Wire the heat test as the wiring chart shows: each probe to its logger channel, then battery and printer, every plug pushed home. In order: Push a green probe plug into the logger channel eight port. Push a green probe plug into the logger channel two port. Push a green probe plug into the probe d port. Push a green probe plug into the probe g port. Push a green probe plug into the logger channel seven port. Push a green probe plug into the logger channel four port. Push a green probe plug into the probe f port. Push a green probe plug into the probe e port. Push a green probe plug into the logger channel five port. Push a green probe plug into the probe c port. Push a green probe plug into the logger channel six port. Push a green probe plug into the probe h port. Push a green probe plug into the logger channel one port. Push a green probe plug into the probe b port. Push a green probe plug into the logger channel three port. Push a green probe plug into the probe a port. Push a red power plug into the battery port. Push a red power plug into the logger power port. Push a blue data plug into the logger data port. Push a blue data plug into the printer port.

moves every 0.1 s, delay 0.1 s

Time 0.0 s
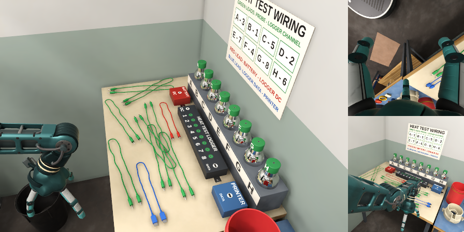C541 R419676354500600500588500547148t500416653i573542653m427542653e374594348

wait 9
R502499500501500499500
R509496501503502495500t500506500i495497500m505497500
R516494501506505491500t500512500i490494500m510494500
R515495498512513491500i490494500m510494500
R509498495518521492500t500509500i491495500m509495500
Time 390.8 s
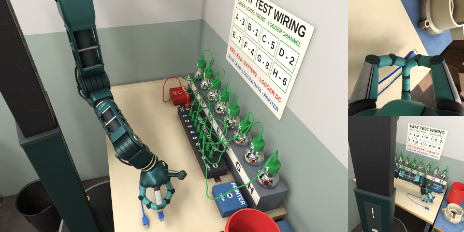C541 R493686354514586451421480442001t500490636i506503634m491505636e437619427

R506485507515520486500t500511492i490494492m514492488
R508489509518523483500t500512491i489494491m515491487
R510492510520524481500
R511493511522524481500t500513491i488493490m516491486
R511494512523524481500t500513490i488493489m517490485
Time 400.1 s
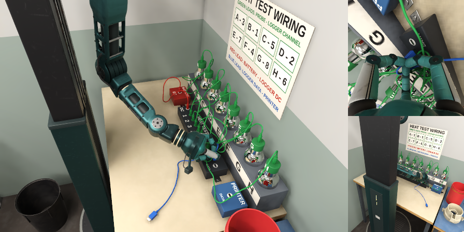C541 R541680404575563517453534581000t500491637i505503635m491505637e448616447

R500500500
R500499495
R501497490
R501496487
R500496486
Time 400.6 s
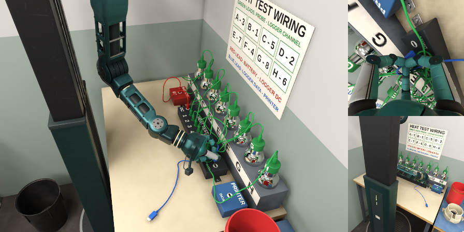C541 R542679401575563517452534581000t500491637i505503635m491505637e450617447

R500497490
R500498496
hold
R500499500
hold
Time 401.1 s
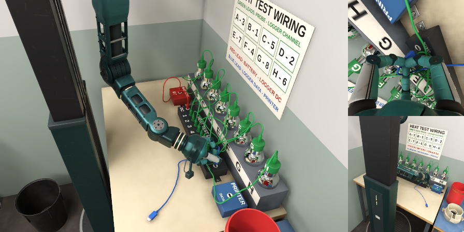C541 R542678398575563517452534581000t500491637i505503635m491505637e452617447

hold
R504502497500499500500
R507503495
R510504496
R509505500
R507503505
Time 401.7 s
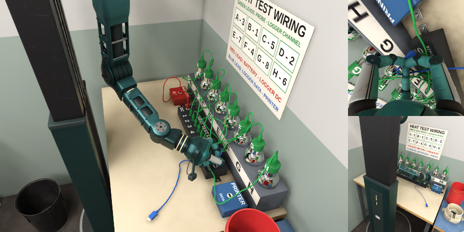C541 R545680397575563518452534581000t500491637i505503635m491505637e454618443

R503501508
R500500510
R498500509
R496500508
R494500506
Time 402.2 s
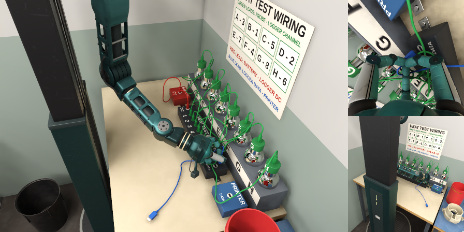C541 R546680401575563518452534581000t500491637i505503635m491505637e451617444

R493500502
R493500497
R494500494
R495500493
R498500493
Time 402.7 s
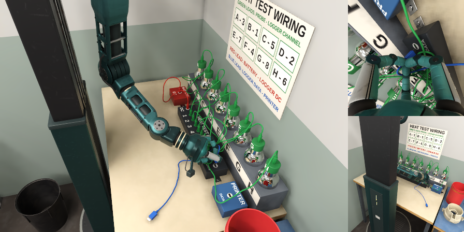C541 R542680400575563518452534581000t500491637i505503635m491505637e451617446

R500500493
hold
R500500498
hold
hold
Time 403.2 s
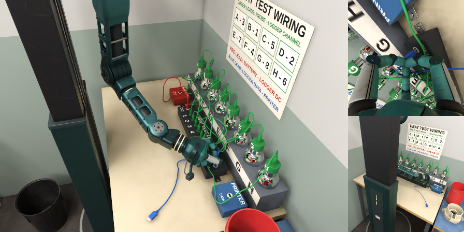C541 R542681398575563518452534581000t500491637i505503635m491505637e453617446

hold
R500500500500499499500
R500501500
R500504500
R500507501
R499506500
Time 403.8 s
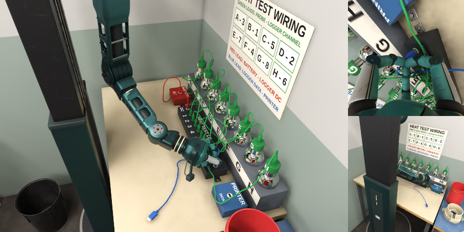C541 R542681398576562519452535580000t500491637i505503635m491505637e453618445

Rt500518485i482490482m522487477
Rt500520483i480489479m524486474
Rt500521481i478488476m526485471
R500504501
R500506501499499505500
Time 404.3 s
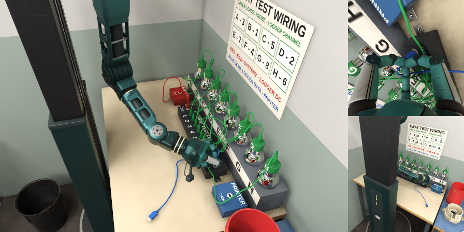C541 R542682398576562519452535580000t500491637i505503634m491505637e454618445

R500508501499499508500
R499511501498500509500
R499514501498500508500
R499511500
hold
